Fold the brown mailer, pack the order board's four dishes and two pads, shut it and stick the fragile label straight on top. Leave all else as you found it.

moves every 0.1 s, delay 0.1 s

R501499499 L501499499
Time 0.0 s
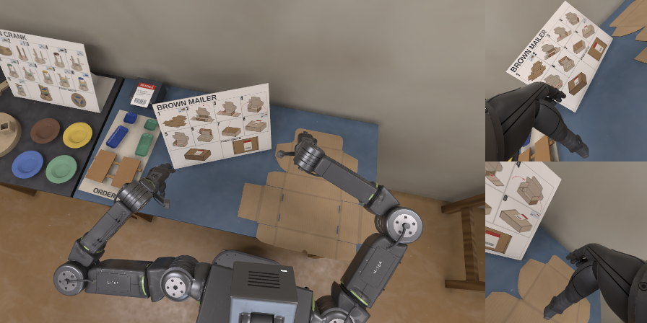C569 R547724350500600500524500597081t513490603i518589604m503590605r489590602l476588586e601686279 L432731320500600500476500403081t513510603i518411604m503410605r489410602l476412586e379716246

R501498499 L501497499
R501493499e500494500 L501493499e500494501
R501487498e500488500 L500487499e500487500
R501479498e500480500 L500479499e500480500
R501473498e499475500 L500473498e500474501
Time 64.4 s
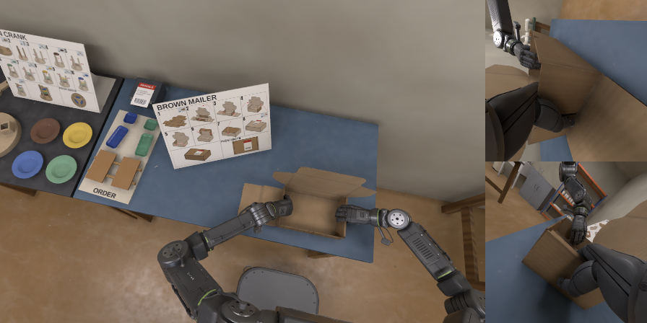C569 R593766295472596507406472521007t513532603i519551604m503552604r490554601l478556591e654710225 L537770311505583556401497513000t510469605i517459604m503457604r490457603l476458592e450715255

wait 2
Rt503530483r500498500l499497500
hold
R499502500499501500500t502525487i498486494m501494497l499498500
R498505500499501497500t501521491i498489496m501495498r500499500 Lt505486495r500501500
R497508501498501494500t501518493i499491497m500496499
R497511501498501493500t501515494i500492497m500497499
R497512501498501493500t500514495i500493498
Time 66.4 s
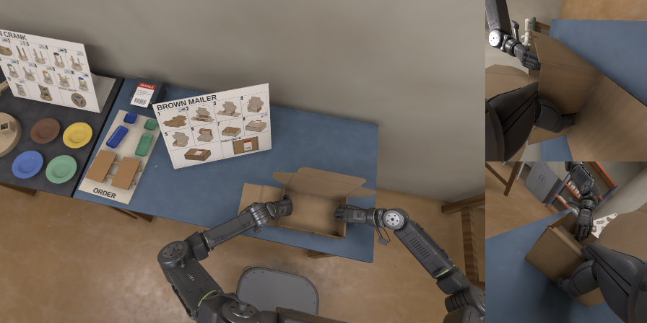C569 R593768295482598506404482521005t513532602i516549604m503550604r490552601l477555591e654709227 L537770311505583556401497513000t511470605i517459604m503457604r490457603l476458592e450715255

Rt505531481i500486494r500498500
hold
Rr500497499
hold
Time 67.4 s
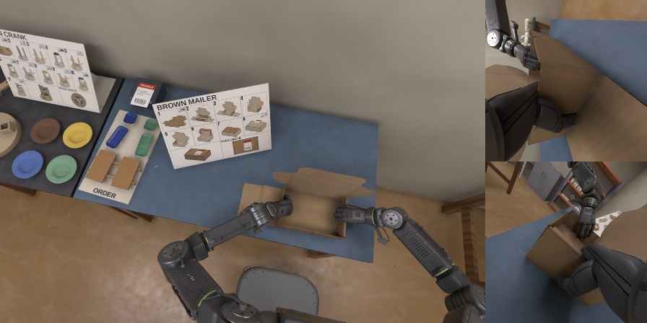C569 R593769295487599504403486521004t513533602i517549604m504550604r490551602l477555591e653708228 L537770311505583556401497513000t510470605i517459604m503457604r489458603l476458592e450715255

R497505499499501501500t500501500i499500500r500500499l500501500
R498498499500501503500t500499500i499501500m500501500r500501500l500501500
R499490499500501504500t500500499i499502500m500502500r500502500l500502499e505496498
R500482499501500505500t501500499i499503500m500503500r500503500l500503500
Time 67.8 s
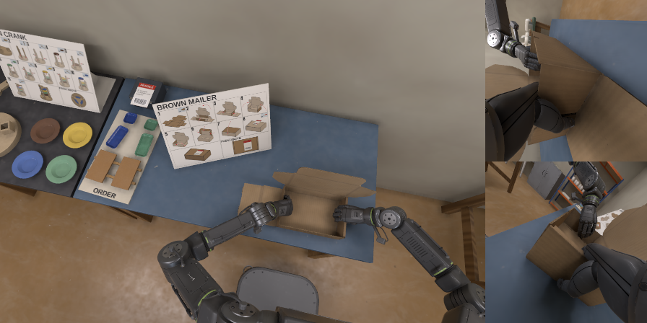C569 R593769295487599503403487522008t512530603i517550604m504550604r490551601l477556591e653709228 L537770311505583556401497513000t510470605i517459604m503457604r489458603l476458592e450715255

R501475499501500505500t501500499i500503500m500503500r500504500l500504500
R501472499501500505500t500490501i500510501m500509501r500509500l500509500
R503472500501500504500t500483501i501513501m500512501r500511501l500508500
R503471500501500504500t500485502i501510501r500509501l500506500
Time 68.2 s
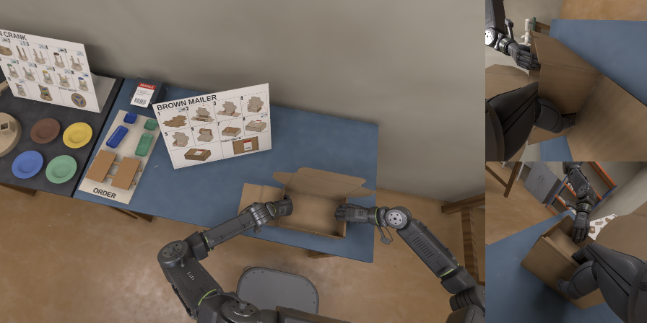C569 R593763295482598504404481522015t513527603i516555604m504555604r490556601l477561591e656706227 L537770311505583556401497513000t510470605i517459604m503457604r489458603l476458592e450715255

R505472501501500504500t500492501l500503500
R509476501500500504500r500502500
R515484500500500504500i500501500
R516494499500500503500
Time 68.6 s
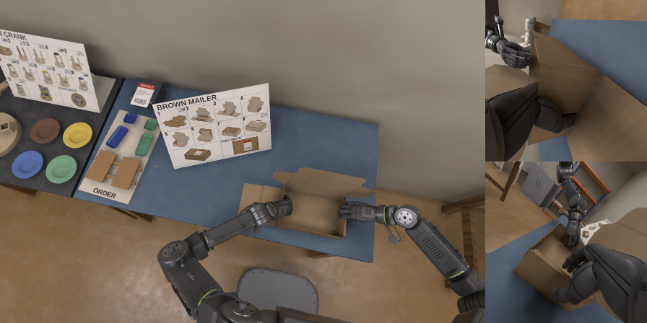C569 R595754295478597506405477522039t513513604i517564605m504565605r490565602l477567591e659703225 L537770311505583556401497513000t510470605i517459604m503457604r489458603l476458592e450715255

R512503499
R506508499
R502510500 Ll499500500
R500511500
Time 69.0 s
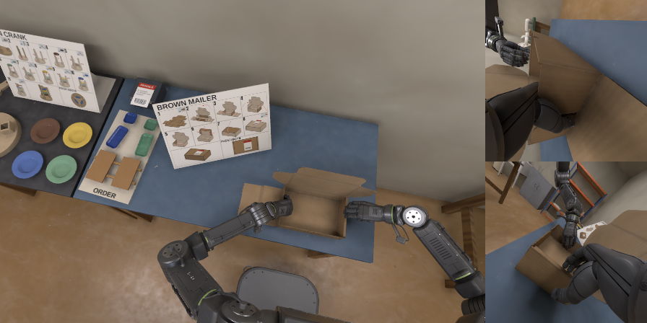C569 R599753295475597506406474522040t513513604i517565605m504565605r490566602l477567591e660703224 L537770311505583556401497513000t510470605i517459604m503457604r489458603l476458592e450715255

R500513500m499500501
R500513500
Ri501499500m499498502
Rm499498503
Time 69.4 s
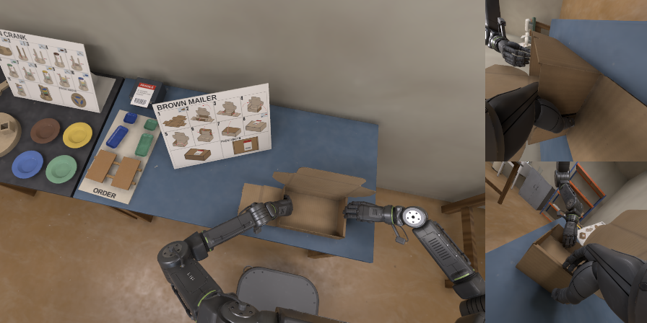C569 R599754295474596507406473521041t513513604i517566605m504567603r490566602l477567591e659704223 L537770311505583556401497513000t510470605i517459604m503457604r489458603l475458592e450715255

Rm499497504
Ri500498501
Lt503486496l501501500
R499511500m499496504
Ri500498500
Rm499496504
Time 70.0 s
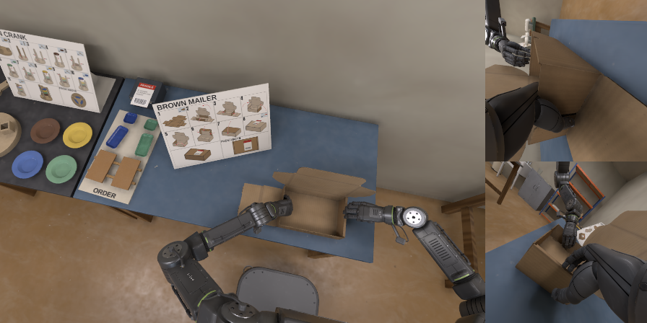C569 R599754295473596507406472521040t513513604i518566606m504566604r490566602l477567591e659704223 L537770311505583556401497513000t510470605i517459604m503457604r489458603l475458592e450715256

hold
R500510500t500497500i500502499m499500504r500503500l500503500 Lt502490497i500504498r500501500
R500498500t500492500i500509499m499507503r500509500l501506501 Lt501496499i500501499
R497486500t500486500i500515499m499515503r500514500l500513498 L498505500499499501500t500501500i500499500m500499500r500499500l500499500
R482481503498502495500t500483500i500518500m499524501r500516500l500514496e503489510 L498504500t500501500i500498500m500498500l500498500
R465481505498505494500t500483499i500514500m500521498r500514500l500510495 L498499500497499500500t500501500i500497501m500497500r500497500l500497500
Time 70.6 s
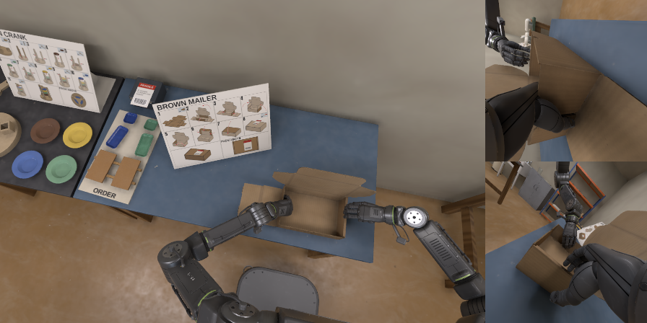C569 R599753295474596506406473521054t513506605i518573605m503572608r490574602l477575592e660703223 L537770311505583555401497513001t510471605i517459604m503457604r489458603l476458592e450716255

R453486505497506492500m501510497l500507497 L497482500490499500500t500502500i500496501m500497500r500497500l500497500
R448491505497507492500i500504499m501502498r500506500l499506497 L497463499482499499500t501505499i500491501m500494500r500493500l500493500
R447497505497507491500 L497448498476499498500t502509499i500486501m500488501r500487499l500486500
R450505505497508491500m500499500 L495446497473498497500t502509500i501485501m500487502r501488499l500484500
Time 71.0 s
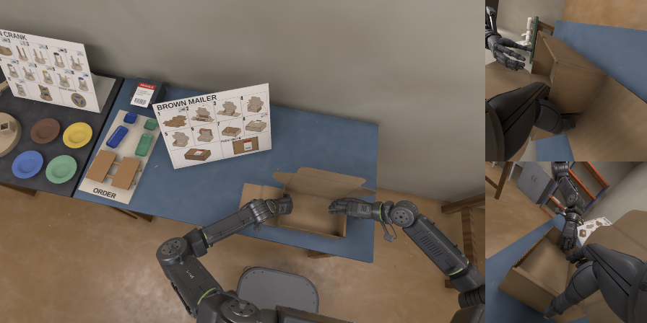C569 R587748297482598504406481527081t513490603i518588605m503590606r489588602l477586587e658702230 L536766311504588547401498512008t510474605i517455604m503453603r489454603l476454592e449713258

R460519504497508491500 L487452498472496495500t502506500
R472534503498508491500 L476462500473494493500m500495501r500494500l501493499
R483545501498508491500 L461475504475491490500i500498500
R489547500498507492500 L451486506478489488500
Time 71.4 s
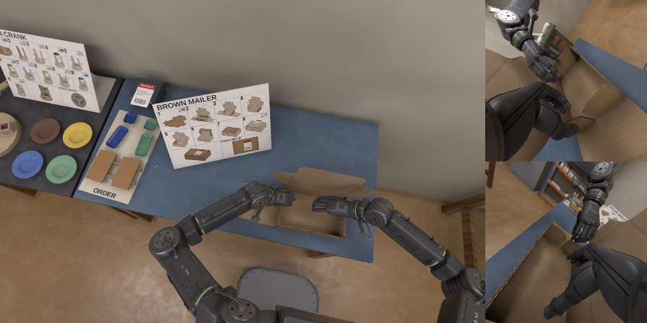C569 R574753299493600502407492536081t513489603i518589604m503590605r489590602l476588586e650705238 L533750310507598520400506508029t512482605i518440605m503440605r490441602l476438592e446704264

R494535499 L460494506484491491500
R497520499499503497500
L491499501496498498500
hold
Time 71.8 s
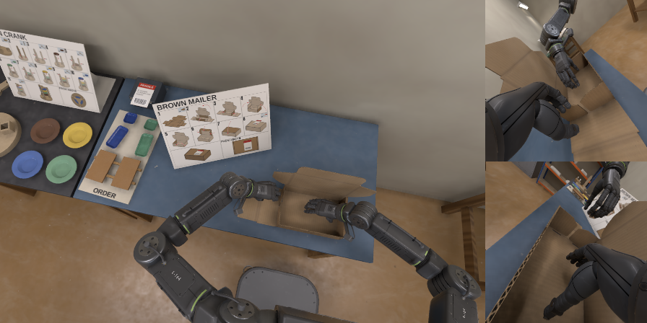C569 R571765299500600500409500542081t513489603i518589604m503590605r489590602l476588586e645710239 L520747311517599502402517496030t512482605i517439605m503439605r489439602l477437591e439699259

hold
L500500499
hold
hold
R501500498
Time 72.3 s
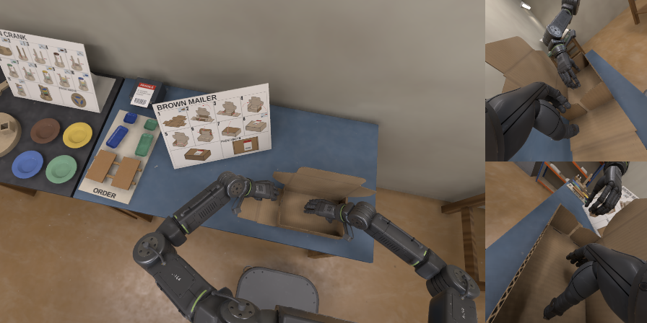C569 R571766299500600500409500543081t513489603i518589604m503590605r489590602l476588586e644710239 L520747311517598501402517495031t512482605i517439605m503439605r489439602l477437591e439699259

R502500498
hold
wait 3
Lt500503501i500495501m500503498r500501500
Lt500511501i499486501m501515489r501511494l501506500
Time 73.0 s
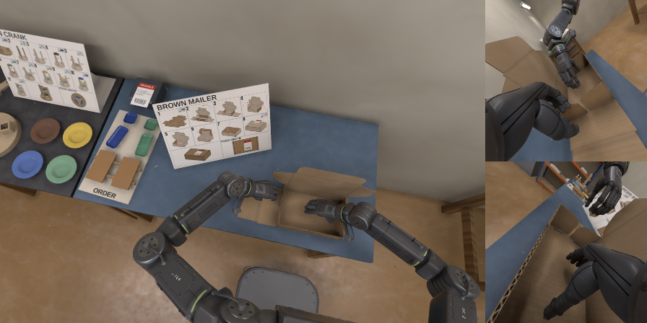C569 R571766299500600500409500543081t513489603i518589604m503590605r489590602l476588586e645710239 L520747311517598501402517495031t512482605i517439605m503439605r489439602l477437591e439699259

Lt500521500i497478500m501522474r501523481l504521492
Lt501524498i496478498m501520466r502525464l506529477
Lt500518497i496485497m501510472r503515462l504523465
Lr501504474l502510468
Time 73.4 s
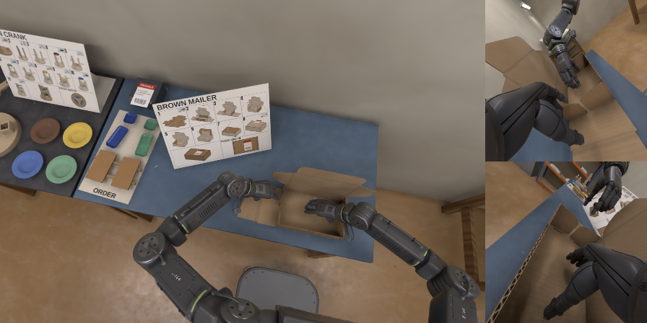C569 R571766299500600500409500543081t513489603i518589604m503590605r489590602l476588586e645710239 L520747311517598501402517495049t513501605i515418606m504461580r491462583l479458583e439699259

Li499498499m501501494r500501491l501502484
Lm500499496r500500498
R500500499 L499500499t500493501i500502501r500500498l500499497
R500503499 L494504501500499500500t500489498i500507501l500499497
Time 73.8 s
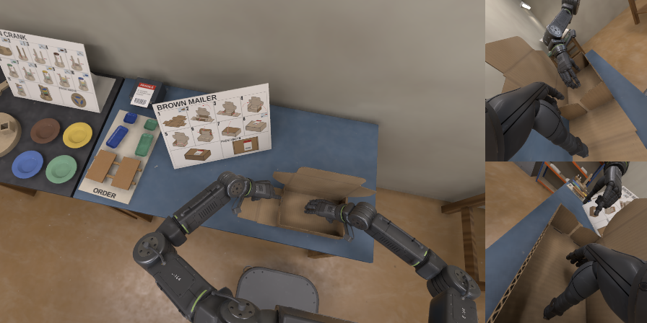C569 R571766299500600500409500543081t513489603i518589604m503590605r489590602l476588586e645710239 L520747311517598501402517495060t512510603i513411604m505464564r492467558l482468553e439699259

R501507499 L487508503t500486493i500513495
R501511499 L482511505500498500500t500486487i500514489
R501514499 L480512505500498500500t500489489i500512487
R500515499 L479513506500498500500t502489493i501510491
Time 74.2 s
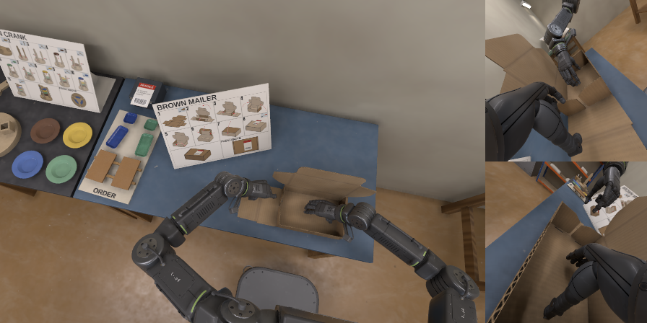C569 R571768299500600500409500542081t513489603i518589604m503590605r489590602l476588586e644711239 L517749312517598501402517494038t512495597i513426600m505463563r492466556l482467550e438699258

R500515499 L479513505500498500500t502493498i501506498
R501511498 L479514505500498500500t500499500i500501500m500500499r500500499
R501510498 L480514506501498500500t499500500i500502500m501500500r500500499
L481516507500498500500t500499499i500502499
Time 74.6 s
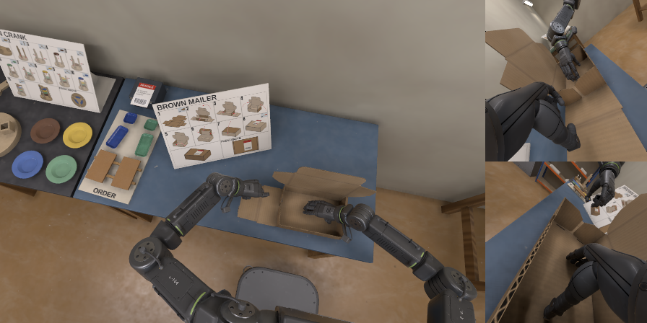C569 R571771299499600501410498543081t512489603i518589604m503589604r489590602l476588586e643712238 L510753314518598501402518492024t514485591i513434592m505463562r492466556l482467550e437699256

L481517507500498501500t501495499i501505499m500500499l500500499
L483519506500498501500t501493498i501506498m500500497r500500498l500500498
L485520504500498501500t500499500i500502500m499500500r500500501l500500501
Rt500501500m500501502 L488521503t500502500i500501500m500500501r500500501l500500501
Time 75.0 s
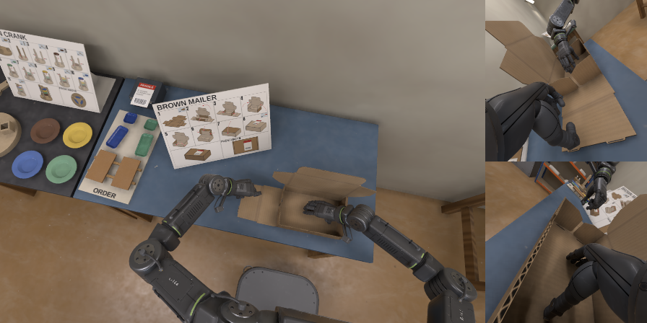C569 R571771299498600501410497543081t512489603i518589604m504589604r489590602l476588586e644712238 L504759316517598501402518490018t514482590i514439591m505463561r492466554l482467549e437700255

L490522503t500499500i500503500m500500501r499500500l501500500
Rt501502501m500501503 L493524502t500500501i500499500m500500501r500500501l501500500
Rm499501503 L496525501
L500524500r500500501l500500501
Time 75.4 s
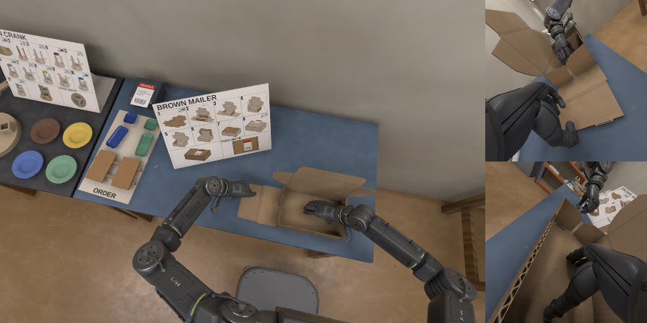C569 R571771299498600502410497543081t513489603i518589604m504589604r489590602l476588586e644712238 L500766317517598501402517489016t514481590i514441591m505463562r491466555l482467550e438703254

L503521500t500501500
L505514500
Rt500501500 L505507499
L506503499
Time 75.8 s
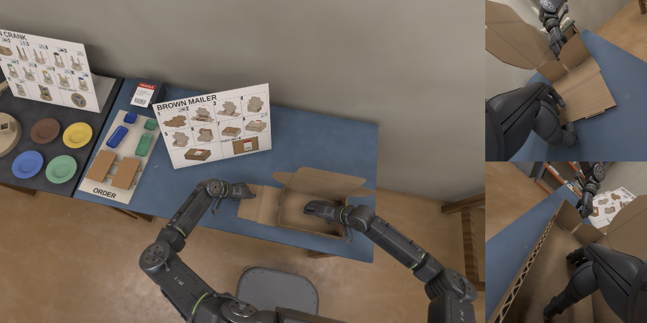C569 R571771299497600502410497543081t513490603i518589604m504589606r489590602l476588586e644712238 L500773317517599502402517489019t514482591i514439591m505463562r492466556l482467550e441707254

L506502498
Rm499501501
L504501499500500499500
Rt501502500m499502501 L503499500500500497500t502499500
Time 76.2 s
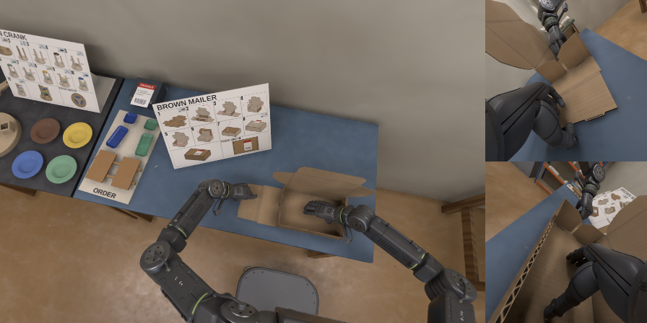C569 R571771299497600502410497543081t512489603i518589604m503589606r489590602l476588586e644712238 L501773317517599502402517488019t513483590i514439591m505463562r492466556l482467550e441707255

Rt501503501 L503495500500500495500
L503492500501500494500
Rt501504501 L502488499501500494500
Rt501505501m499503501 L503487499
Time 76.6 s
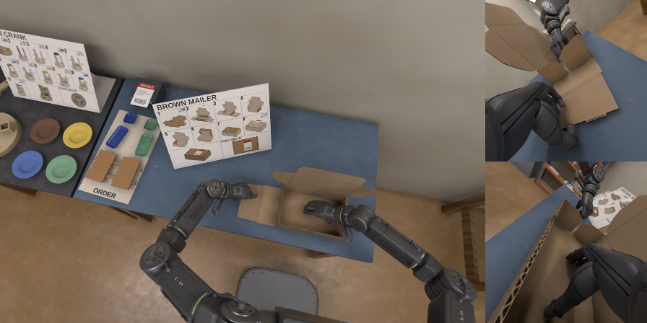C569 R571771299497600502410497542081t513489603i518589604m503589605r489590602l476588586e644712238 L502772317520598502403520489021t513484591i514439591m505463562r492466556l482467550e441708254

Rt501505501 L503487499t502497499
L498492500
Rt501503500 L494498501t502496499
L493505501
